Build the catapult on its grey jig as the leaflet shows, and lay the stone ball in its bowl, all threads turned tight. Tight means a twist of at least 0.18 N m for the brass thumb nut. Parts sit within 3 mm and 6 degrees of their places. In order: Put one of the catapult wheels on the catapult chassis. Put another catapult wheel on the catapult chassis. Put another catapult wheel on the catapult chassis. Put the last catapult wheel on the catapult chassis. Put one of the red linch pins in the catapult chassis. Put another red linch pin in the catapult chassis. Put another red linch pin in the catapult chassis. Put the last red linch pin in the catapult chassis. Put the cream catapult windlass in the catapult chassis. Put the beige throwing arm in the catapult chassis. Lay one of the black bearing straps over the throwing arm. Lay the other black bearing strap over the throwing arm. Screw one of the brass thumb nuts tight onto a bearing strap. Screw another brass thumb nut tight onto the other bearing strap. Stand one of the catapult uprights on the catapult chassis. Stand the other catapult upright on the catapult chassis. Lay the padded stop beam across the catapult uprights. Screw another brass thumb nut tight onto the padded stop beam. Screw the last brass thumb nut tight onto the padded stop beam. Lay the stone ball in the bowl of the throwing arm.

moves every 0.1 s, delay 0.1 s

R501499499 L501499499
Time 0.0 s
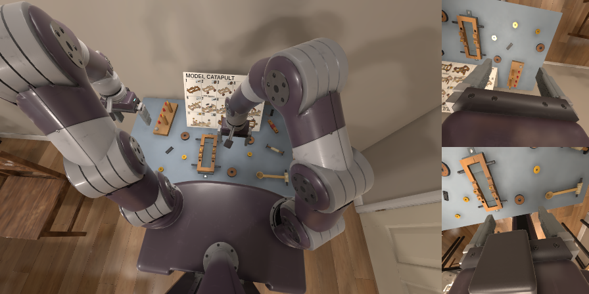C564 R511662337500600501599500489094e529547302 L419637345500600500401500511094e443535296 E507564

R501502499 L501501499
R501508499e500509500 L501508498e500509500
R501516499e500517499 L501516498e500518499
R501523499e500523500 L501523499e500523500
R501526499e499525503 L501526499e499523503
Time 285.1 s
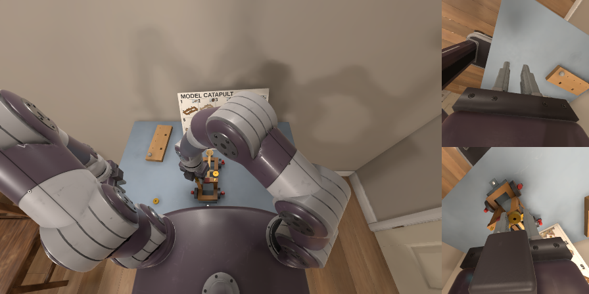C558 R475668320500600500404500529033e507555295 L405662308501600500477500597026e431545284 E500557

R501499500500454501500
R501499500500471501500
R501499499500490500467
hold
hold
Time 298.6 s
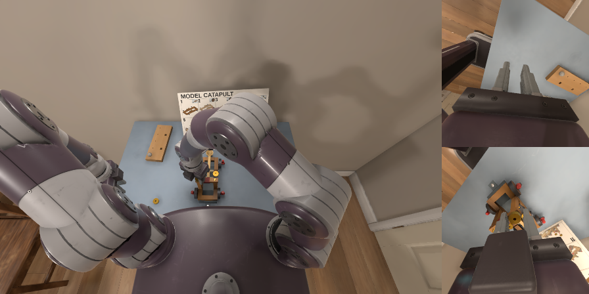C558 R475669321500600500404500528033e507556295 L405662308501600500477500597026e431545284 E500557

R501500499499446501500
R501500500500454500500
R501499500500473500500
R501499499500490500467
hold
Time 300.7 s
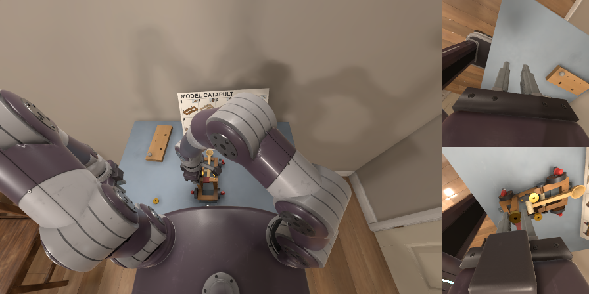C558 R475669321501600500528500596025e507556295 L405662308501600500477500597026e431545284 E500557

R501500500501558500500
R501500499500558500500
R501500499500558500500
R501500499501558500500
R501500499501557501500
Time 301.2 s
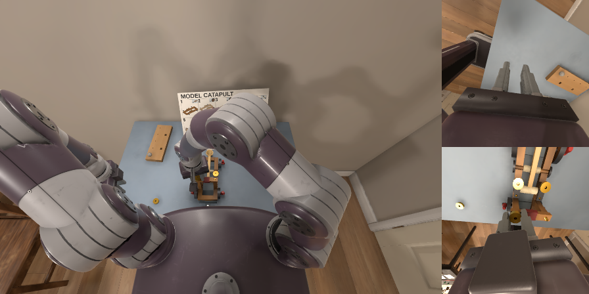C558 R475669320501600500598499520025e507556295 L405662308501600500477500597026e431545284 E500557

R501500499501558501500
R500500500500558500500
R500500500500558500500
R500500500501558501500
R501500499501558501500
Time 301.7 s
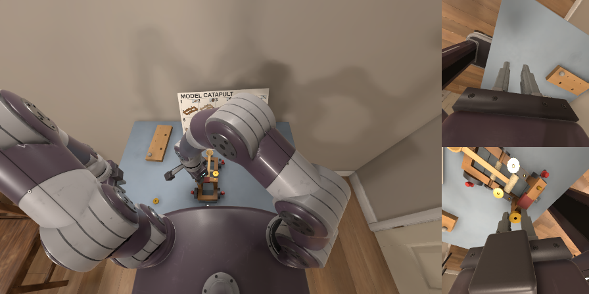C558 R475669320501600500563499422025e507556295 L405662308501600500477500597026e431545284 E500557

R501500500501558500500
R501500500501553500500
R501500500501547500500
R501500499501528500500
R501500499500510500500
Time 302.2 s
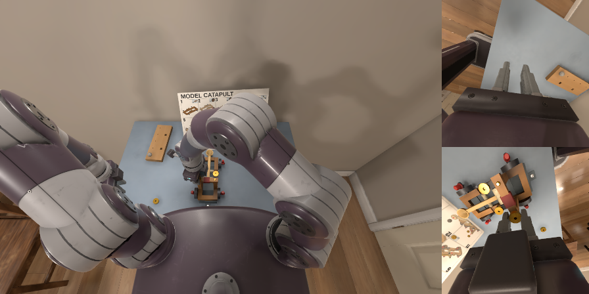C558 R475669320500600500468500405025e507556295 L405662308501600500477500597026e431545284 E500557

hold
R501500500
R501500500500500500510
R501500500500500500508
hold
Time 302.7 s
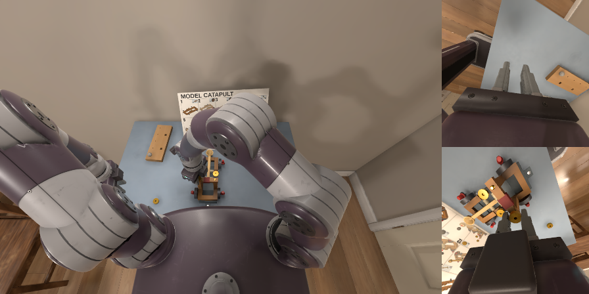C558 R475669321500600500460500408035e507556295 L405662308501600500477500597026e431545284 E500557

R501499499
R501499499500497500500
R501499499500480501500
R501499499500461501500
R501499499500450500500
